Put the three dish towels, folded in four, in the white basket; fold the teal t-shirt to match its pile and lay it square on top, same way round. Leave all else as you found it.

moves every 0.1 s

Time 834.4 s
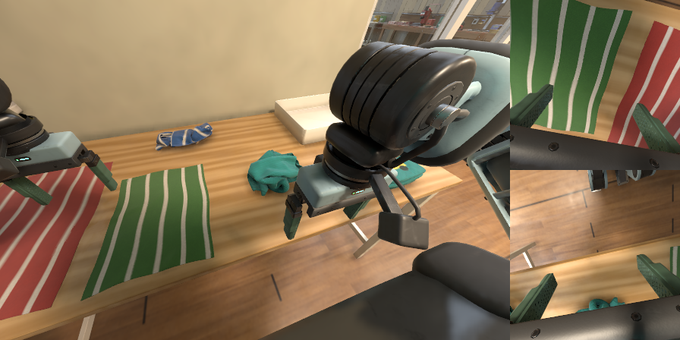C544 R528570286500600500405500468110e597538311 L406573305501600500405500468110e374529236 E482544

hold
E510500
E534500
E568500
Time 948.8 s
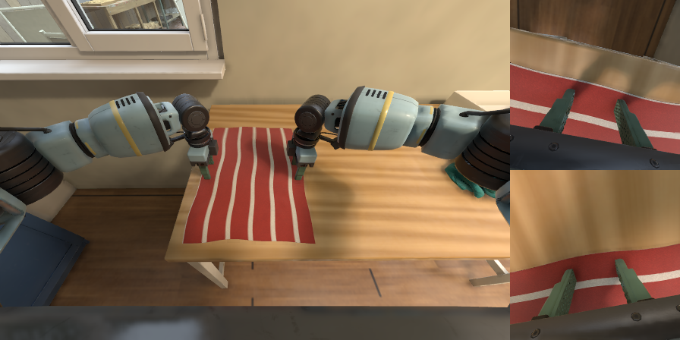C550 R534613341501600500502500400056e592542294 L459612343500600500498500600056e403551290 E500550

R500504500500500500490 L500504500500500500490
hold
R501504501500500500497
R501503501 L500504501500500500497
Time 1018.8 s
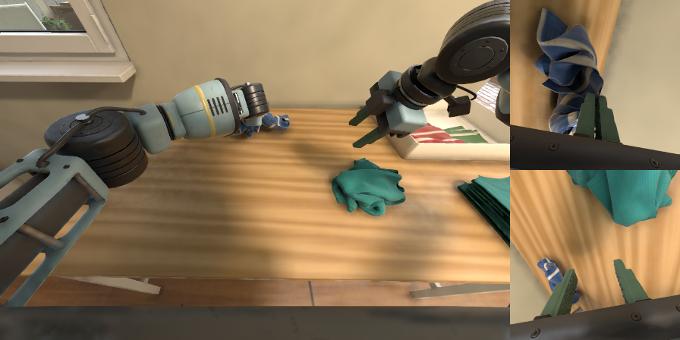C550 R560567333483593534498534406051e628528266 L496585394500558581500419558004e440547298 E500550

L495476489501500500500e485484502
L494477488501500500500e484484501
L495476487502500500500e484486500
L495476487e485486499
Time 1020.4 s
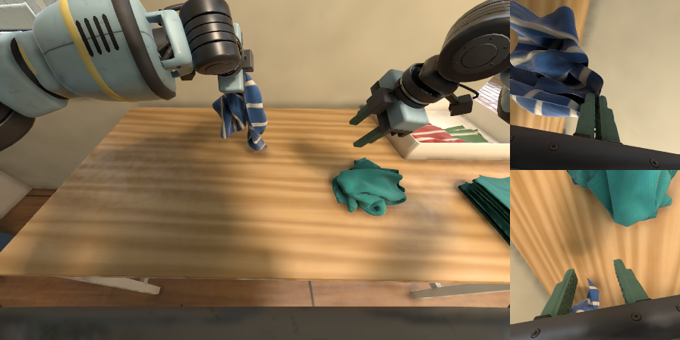C550 R560567332483592534498534406051e628528266 L487544369510551585495415552004e413525292 E500550

L495481482501504492500
L495481482501505492500
L494481482501505492500
L494481481501504492500
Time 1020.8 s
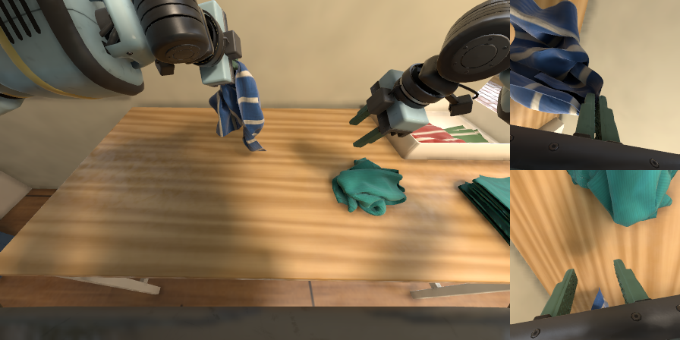C550 R560567332483593534498534406051e628528266 L485537362520549585489415551004e403524289 E500550

L494481481501504492500e481496490
L495481483501504493500e482496490
L495483484501504493500e482499490
L496487486501504494500e486501492
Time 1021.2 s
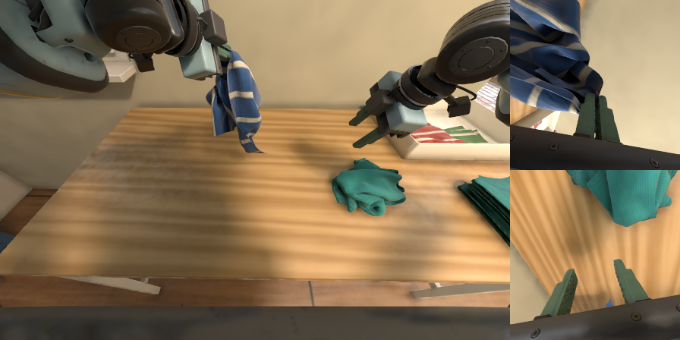C550 R560567332483593534498534406051e628528266 L483529353532544584482416551004e395524284 E500550

L496487488501503495500e490498493
L498492493e494499496
hold
hold
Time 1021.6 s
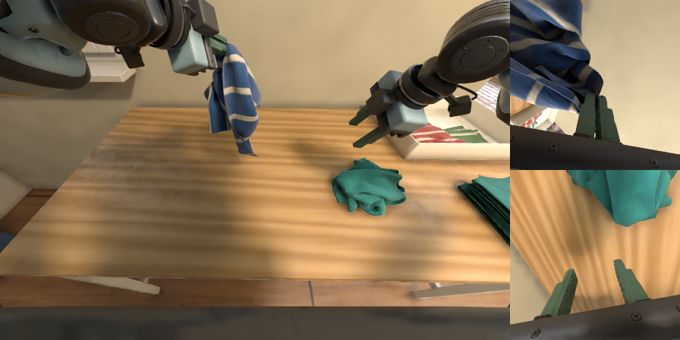C550 R560567332483593534498534406051e628528266 L482526351535542584480416551004e392524282 E500550

hold
hold
hold
hold
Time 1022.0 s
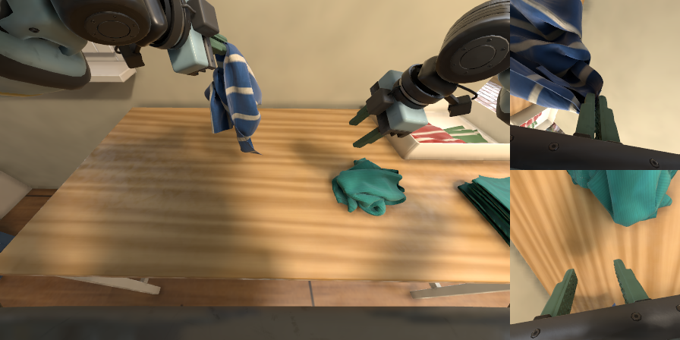C550 R560567333483593534498534406051e628528266 L482526351535542584480416551004e392523283 E500550

hold
hold
hold
hold
